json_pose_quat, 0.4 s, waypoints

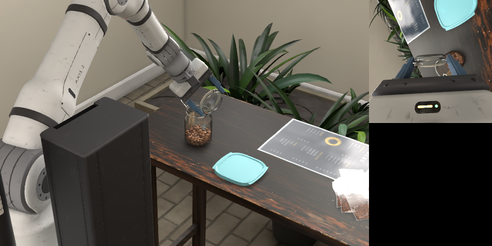R 132 -697 162, -32 -52 -79, 30 74 -60, 77. Camera -661 478 965, 51 -68 -53, -80 -60 0
{"arm": {"position": [0.132, -0.697, 0.162], "rotation": [0.110, -0.198, -0.926, 0.302], "gripper": 0.077}}

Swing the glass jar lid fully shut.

{"arm": {"position": [0.154, -0.704, 0.156], "rotation": [0.183, -0.059, -0.940, 0.283], "gripper": 0.076}}
